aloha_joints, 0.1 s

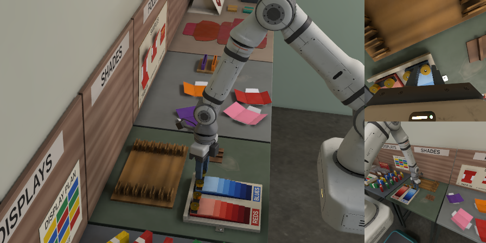R joints 5 45 116 0 19 -167, 523 -42 51, 0 0 -100, -31 -95 0, 32. Torso joints 603. Base. Camera 413 1366 1067, 11 -85 -51, -99 -16 5
[0.091, 0.777, 2.028, 0.000, 0.338, -2.922, 0.29, 0.603, 0.000, 0.000, 0.000]

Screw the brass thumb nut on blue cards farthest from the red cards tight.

[0.091, 0.777, 2.030, 0.000, 0.337, -2.920, 0.00, 0.603, 0.000, 0.000, 0.000]
